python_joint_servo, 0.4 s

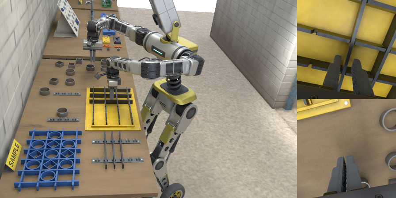R joints 86 84 -74 125 -83 100 -19, 325 -345 151, 0 0 -100, 87 -49 0, 4. L joints 98 4 -105 96 -83 74 62, 366 -56 59, 0 -1 -100, -47 -88 1, 20. Torso joints 400. Base. Camera 1223 1248 975, -56 -65 -51, -79 61 10
right.servo_j([1.508, 1.470, -1.290, 2.181, -1.451, 1.752, -0.336])
right.gripper.move(0.004)
left.servo_j([1.714, 0.073, -1.835, 1.678, -1.452, 1.294, 1.079])
left.gripper.move(0.020)
torso.move(0.400)
base.move(0.000, 0.000, 0.000)

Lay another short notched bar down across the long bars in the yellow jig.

right.gripper.move(0.007)
left.servo_j([1.779, 0.225, -1.811, 1.687, -1.386, 1.351, 1.201])
left.gripper.move(0.024)
